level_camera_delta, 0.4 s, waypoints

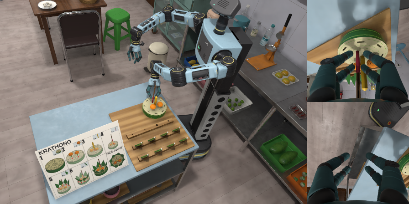R -25 1124 1397, -1 98 -17, 73 -11 -68, 36, tips 19 -26 131, 19 26 131, -19 26 131, -19 -26 131. L 128 1181 1084, 1 87 -49, 100 -1 -1, 21, tips 19 20 131, 19 -18 131, -19 -14 129, -19 15 129. Base. Camera 2076, 8 75 66, 99 -11 0

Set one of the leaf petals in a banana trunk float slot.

R500500500500499499501t500500499i500501500m500500500r500501500 L525482534504490505501t500499500i500499500m500496501r500502500 B500500500
